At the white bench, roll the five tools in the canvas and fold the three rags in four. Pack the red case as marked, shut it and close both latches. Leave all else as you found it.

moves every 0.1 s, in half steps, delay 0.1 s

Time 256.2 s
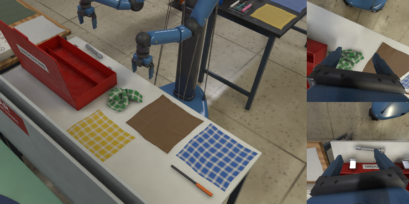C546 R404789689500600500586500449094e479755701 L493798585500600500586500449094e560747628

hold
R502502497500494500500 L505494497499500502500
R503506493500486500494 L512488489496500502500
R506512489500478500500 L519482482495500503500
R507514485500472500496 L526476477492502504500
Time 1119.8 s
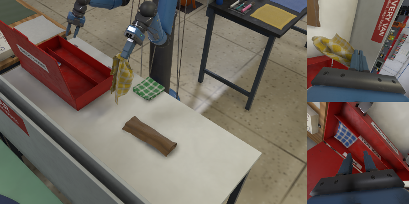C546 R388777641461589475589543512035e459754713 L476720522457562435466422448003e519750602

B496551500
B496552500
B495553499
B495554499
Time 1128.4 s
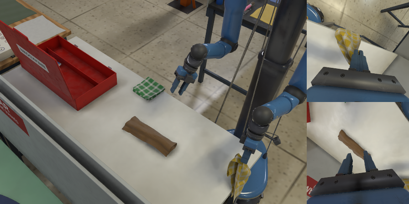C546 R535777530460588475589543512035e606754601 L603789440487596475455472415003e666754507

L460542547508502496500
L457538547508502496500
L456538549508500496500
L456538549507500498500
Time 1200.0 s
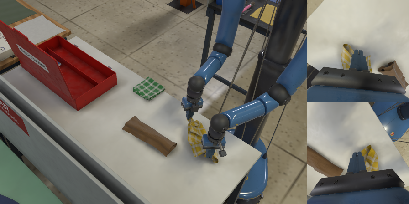C546 R554810519495600498595506529002e597755590 L573811462495600499400495493002e646748500

R502482497500496503500 L513482500500492503500
R501490498
hold
L500500500
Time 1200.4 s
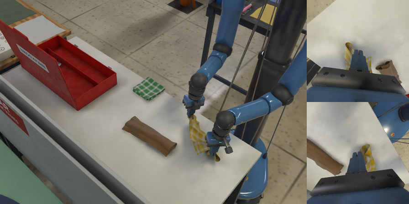C546 R554806519493600498594507532002e597755590 L576806462493600499401493487002e649749502

hold
hold
hold
hold
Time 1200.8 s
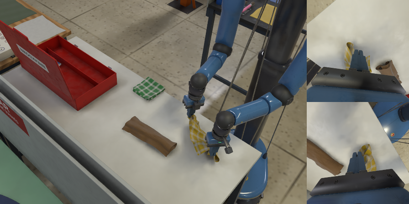C546 R554806519493600498594507532002e597755590 L576807461493600499401493487002e649749502

R503500500
hold
R500500500
hold
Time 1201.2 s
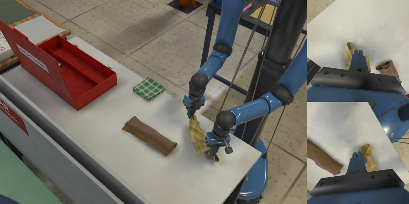C546 R555806519493600498594507532002e597755590 L576807461493600499401493487002e649749502

hold
R502484494498496503500 L510484497499494504500
R503468487495492509500 L518468494498490509500
R504454483494488511500 L526454493498486512500
R505446478493486512500 L532446489497484513500
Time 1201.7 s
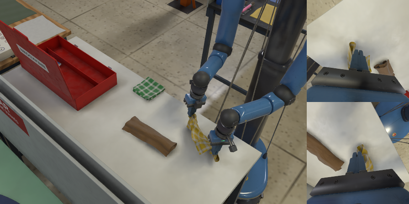C546 R555802517489599496593512536002e597755590 L578802461489599498402488482002e652750503

R504442475493486515500 L533442488496482515500
R504442475493486515500 L533442488496482515500
R504442475493486512500 L533442488496484515500
R504442475493486512500 L533442488496484515500
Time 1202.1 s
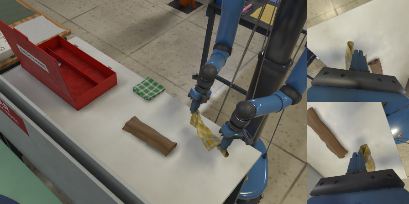C546 R556789511479597489586524545002e597755589 L586789458478597492408477470002e661753506

R504442473492486514500 L533442488496484515500
R505440468492484514500 L533442488494484513500
R507440465490482512500 L533444488493484512500
R509442463490482512500 L534442486493484512500
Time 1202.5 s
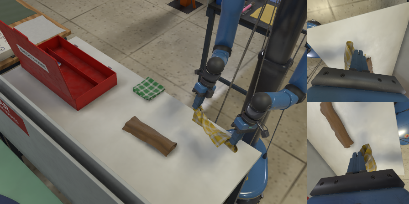C546 R557776505471594480577535553002e596755586 L593776455468594485415465460002e667754510

R509442463490482512500 L535442485492484514500
R507442465491482511500 L534444486492484514500
R507446465491482511500 L533446488493486512500
R507450469491484511500 L529450490494488511500
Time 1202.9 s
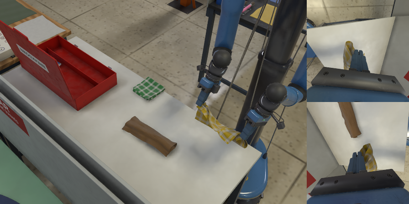C546 R559763497467589469566546560002e595754581 L601763452461589475425454453002e671755512

R507458475493486509500 L523460490495490509500
R505470481495490506500 L518470494497492507500
R502484488 L510482497498494503500
R500494497499498502500
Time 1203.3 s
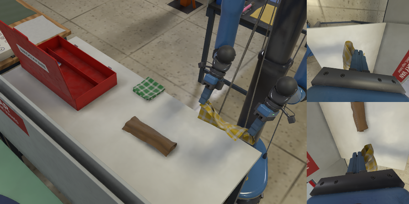C546 R560755492465585461557552563002e594754576 L606755450458585470431448449002e673755513

L498500499
hold
hold
hold
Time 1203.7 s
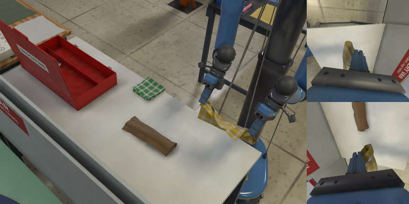C546 R560754492465585461557553563002e594754576 L605754450458585469432448449002e673755513

hold
hold
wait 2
R490502490490500510500 L489502488491498511500
R479504478478500518500 L480502477483498522500
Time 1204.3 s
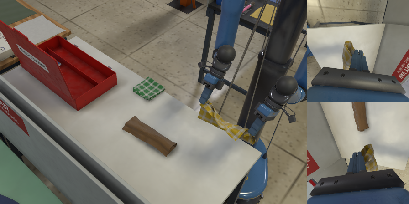C546 R560754491464584460556554562002e594754576 L605754450457584468432447449002e673755513

R476502476475500521500 L480502474479496527500
R477500477475500521500 L480500474479496527500
R477500477475500521500 L479500475479496527500
R476502476474500523500 L477502474479496527500
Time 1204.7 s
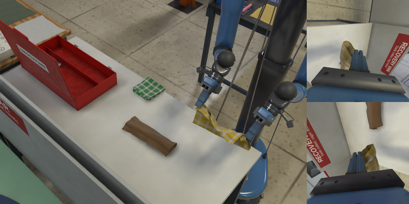C546 R554755486452569446547572551002e596755584 L600755444443569455445428458002e679755520

R476502473475500521500 L478502473479496527500
R476500476475500521500 L480502474478496524500
R477500477477500523500 L479500475477496525500
R479502478477500523500 L479500475479496527500
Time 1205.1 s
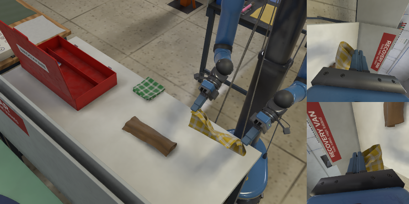C546 R549756480442549435533587536002e597755591 L595756438434549444462413469002e684754526

R479500478475500521500 L482500475480496525500
R479500481477500520500 L485500478481496523500
R489500488484500513500 L490498487488496516500
hold
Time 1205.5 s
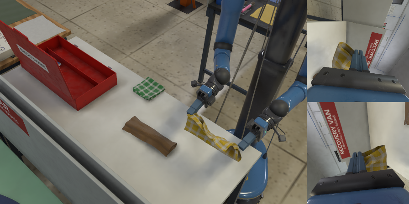C546 R545756476436528429519596521002e598755594 L591756433428528436479404481002e687754528

hold
R500498500
hold
hold
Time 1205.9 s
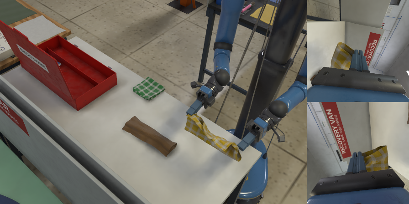C546 R545756475436527428518596519002e598755594 L591756433428527435480404482002e687754528

hold
hold
hold
hold
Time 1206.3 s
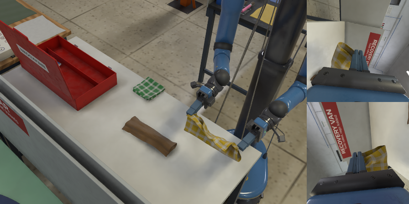C546 R545756475436527428518596520002e598755594 L591756433428527436480404482002e687754528

hold
hold
hold
hold
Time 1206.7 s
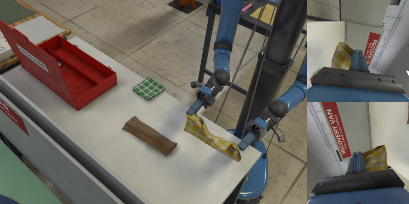C546 R545756475436527428518596520002e598755594 L591756433428527436480404482002e687754528

hold
hold
hold
R533476536 L533476536
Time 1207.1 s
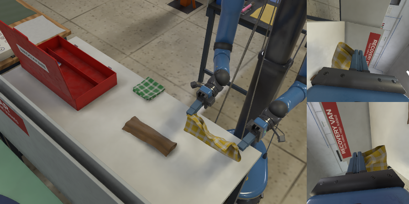C546 R545756475436527428518596520002e598755594 L591756433428527436480404482002e687754528

R553462558 L553462558
R500510500 L502510501
R429572423 L429570423
R417578411 L417578408
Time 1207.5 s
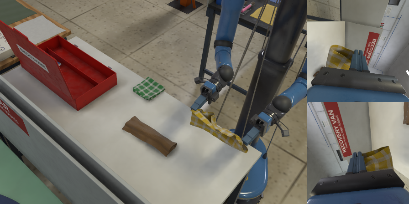C546 R547755478435526428518597519002e598755599 L594755436428526435480403483002e691753533

R493508489 L493510489
R573436576 L571436577
R564436574 L565434572
R503482510 L504480508
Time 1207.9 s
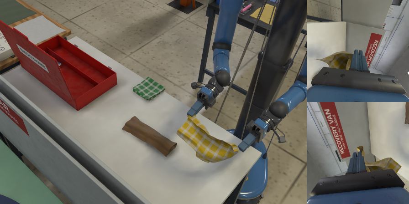C546 R547755477436528429519596520002e598755597 L594755435429528436479404481002e690753531

R470512471 L470510471
R472518468 L472518468
hold
hold
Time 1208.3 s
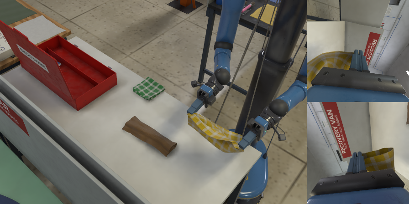C546 R545756475436527428519596520002e598755595 L591756433428527436480404482002e687754529

hold
hold
hold
hold
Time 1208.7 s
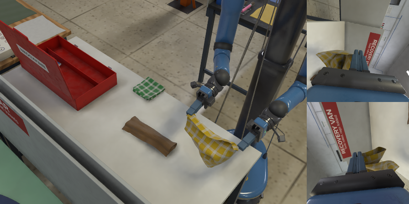C546 R545755476436527428518596519002e598755594 L592755433428527435480404482002e687754528

hold
R495504491 L495506491
R497502495
hold
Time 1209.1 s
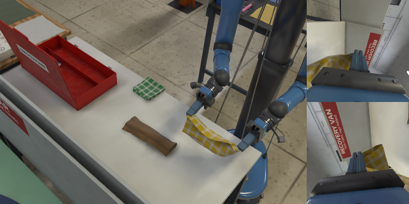C546 R544756474436527428519596520002e598755594 L591756432428527436480404482002e687754528

L502496504
hold
hold
hold
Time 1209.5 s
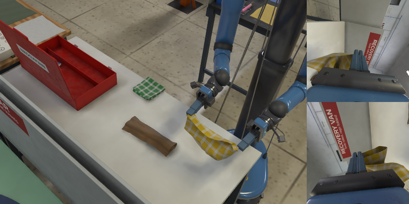C546 R544756475436527428518596519002e598755594 L591756433428527435480404482002e687754528

hold
hold
hold
hold
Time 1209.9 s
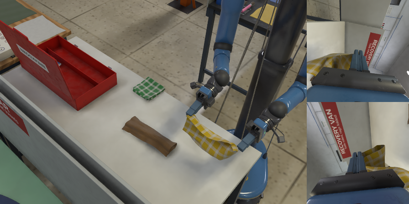C546 R544756475436527428519596520002e598755594 L591756432428527436480404482002e687754528

hold
hold
L500500500
hold
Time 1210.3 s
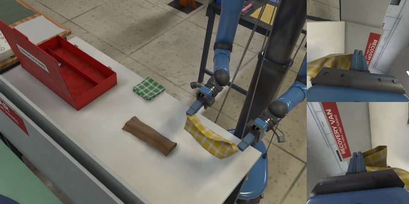C546 R544756475436527428518596520002e598755594 L591756432428527436480404482002e687754528

hold
hold
hold
hold
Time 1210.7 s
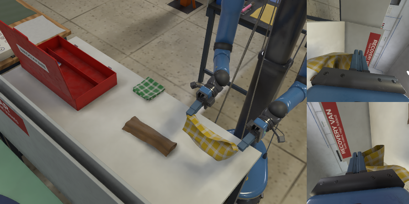C546 R544756475436527428518596520002e598755594 L591756432428527436480404482002e687754528

B496501500
B484504500
B469507500
B457510501
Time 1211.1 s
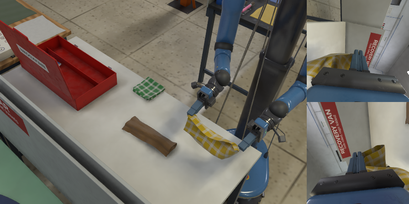C546 R546757476436528429519596520002e600755595 L593757434429528436479404482002e689754530

B452511501
B454511500
B465508500
B482504500
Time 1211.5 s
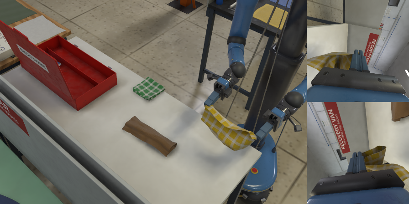C546 R567755490435526428518597519002e617755607 L614755448428526435481403482002e706754541

hold
hold
hold
hold
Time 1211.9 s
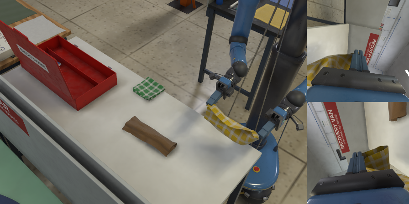C546 R566757490436527428519596520002e621755610 L613756448429527435480404482002e710754544

hold
hold
hold
hold
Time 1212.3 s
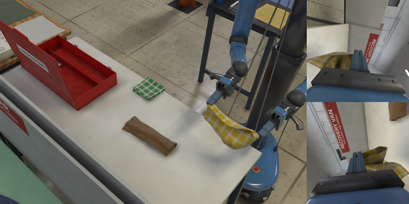C546 R568755491436527428518596519002e621755609 L615755449428527435480404482002e709754544

hold
hold
B500500500
hold
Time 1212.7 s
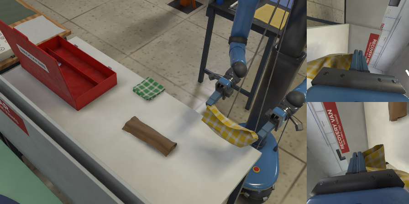C546 R567756490436527428519596520002e621755610 L614756448429527435480404482002e710754544

hold
hold
hold
hold
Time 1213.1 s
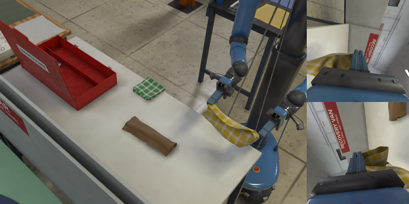C546 R568756491436527428518596519002e621755610 L615756449429527435480404482002e710754544

hold
hold
hold
hold
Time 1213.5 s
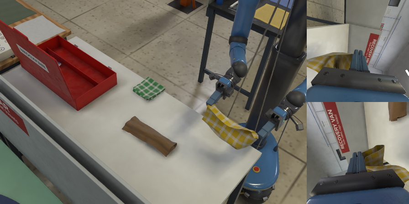C546 R567756490436527428519596520002e621755610 L614756448429527435480404482002e710754544

hold
hold
hold
hold
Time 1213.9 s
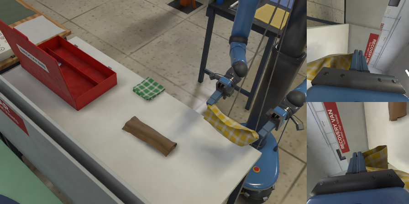C546 R568756491436527428518596520002e621755610 L614756448429527435480404482002e710754544

hold
hold
hold
hold
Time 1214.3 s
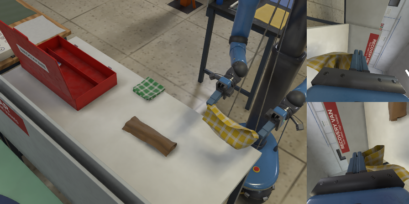C546 R568756491436527428518596520002e621755610 L614756448429527435480404482002e710754544

hold
hold
hold
hold
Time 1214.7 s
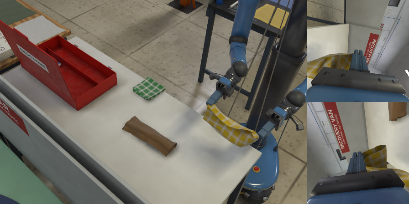C546 R567756491436527428518596520002e621755610 L614756448429527435480404482002e710754544

hold
hold
hold
hold
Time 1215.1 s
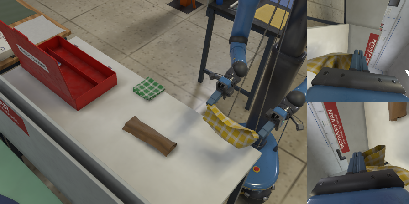C546 R568756491436527428518596520002e621755610 L614756448429527435480404482002e710754544

hold
hold
hold
hold
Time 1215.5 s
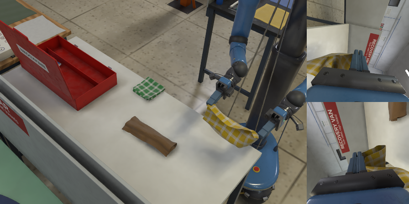C546 R568756491436527428518596520002e621755610 L614756448429527435480404482002e710754544

hold
hold
hold
hold
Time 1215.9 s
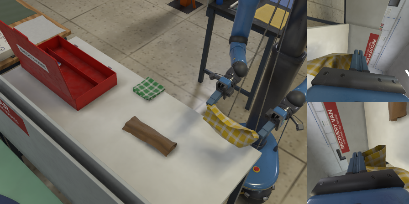C546 R568756491436527428518596520002e621755610 L614756448429527435480404482002e710754544

hold
hold
R500500503 L500500503501500498500
R504500511507500495500 L506500512505500494500
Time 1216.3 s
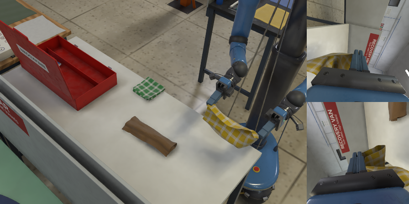C546 R568756491436527428518596520002e621755610 L614756448429527435480404482002e710754544

R509498520513500487500 L511498522510502488500
R515498532518500484500 L513498531515504481500
R519498541523500480500 L514498540520504478500
R520498542525500479500 L518498542523502475500
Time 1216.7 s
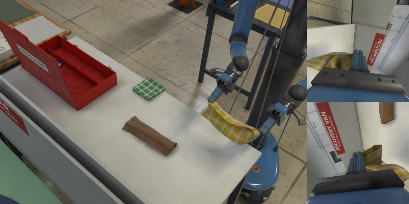C546 R570756496439541432528591530002e621755611 L617756454431541440469409474002e711754544

R520498539525500479500 L519498543523502475500
R520500539525500479500 L518498542523504475500
R522500540526500477500 L519500541521504473500
R521504537526502477500 L520504536521502473500
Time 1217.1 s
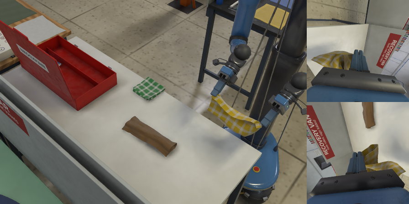C546 R575756505448562442542578546002e621755610 L621755463440563450452422460002e709754542

R521508532526502477500 L521510532523502475500
R519514528526500477500 L522516527523502475500
R520518523525500479500 L521518525520500475500
R516524518522500479500 L516522518520500475500
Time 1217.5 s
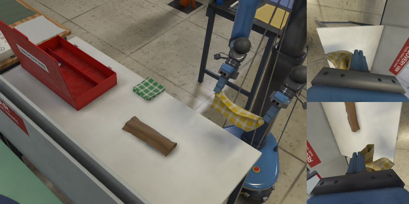C546 R579758512460580456554560559002e620755604 L626758470453580462438440449002e704755537

R510530510521500481500 L510530510519500477500
R495540496517500485500 L495542496514500483500
R482550481514500488500 L482550481510500488500
R474550472510500490500 L474550472509500489500
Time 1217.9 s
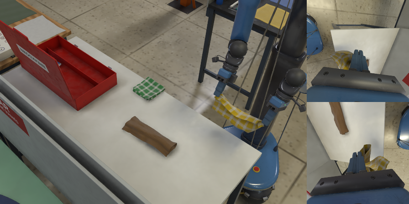C546 R580766513471590468560543567002e618755598 L627766471467590473430457443002e698755532

R472548468508500493500 L471548469507500491500
R469544465507500495500 L469544465505500494500
R467540464505500494500 L467540464504500495500
R466538465504500495500 L467538464504500495500
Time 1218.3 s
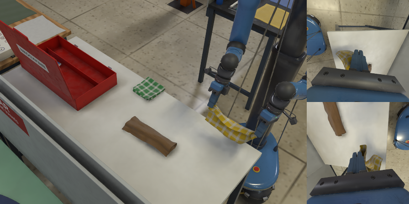C546 R573777506476594474563535570002e614753591 L620777464473594477428465441002e692754526

R467538464504500495500 L467538464504500495500
R467540464505500497500 L467538464504500495500
R466538463505500497500 L466538463505500494500
R464536461504500495500 L464536461504500495500
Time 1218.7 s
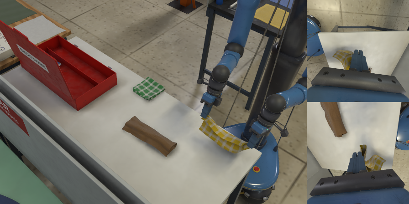C546 R566786497480595478564530571002e610751582 L612786456477595481426470440002e684752519

R464532461504500495500 L463532460502500497500
R466528463502500497500 L466530463502500497500
R469524465502500497500 L469526465502500497500
R474520472 L476520473502500497500
